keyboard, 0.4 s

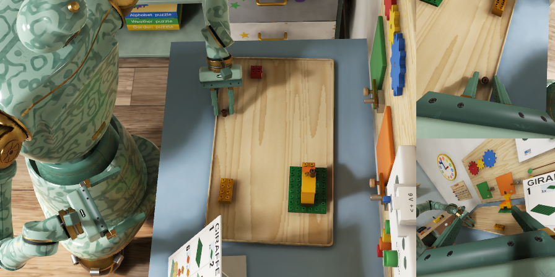R -313 1377 638, 87 7 49, 47 17 -86, 110. L -114 1610 988, 1 81 -59, -100 0 -2, 30. Base. Camera 2356, -8 87 49, 100 10 0

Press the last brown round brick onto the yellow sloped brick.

L> f1 x30
